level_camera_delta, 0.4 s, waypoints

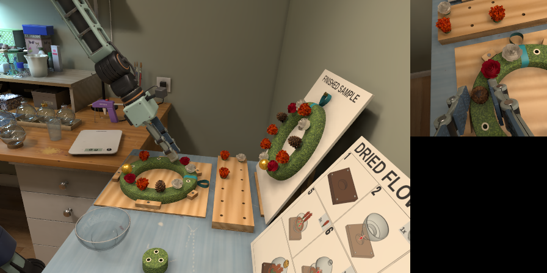R -70 371 733, 57 82 1, 0 1 -100, 32. Camera 410, 3 40 92, 100 -7 0

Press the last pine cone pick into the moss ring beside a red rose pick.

R501475500500500500500
